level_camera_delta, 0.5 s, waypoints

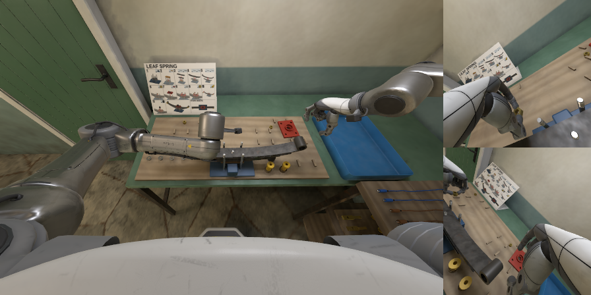R 348 414 387, 0 100 1, -35 -1 93, 38, tips 13 13 128, 16 89 129, 7 47 80, -11 43 72. L -28 521 422, 0 100 5, 13 5 -99, 5, tips 17 -35 122, 18 -65 123, 7 -49 68, -11 -47 60. Base. Head 0 55. Camera 690, 0 82 57, 100 0 0

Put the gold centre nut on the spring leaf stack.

R500500501500500500501t500500500i500500500m500500500r500500500 L573500444499509500495t501491497i502509497m500501500r500500500 B501501500 E499500
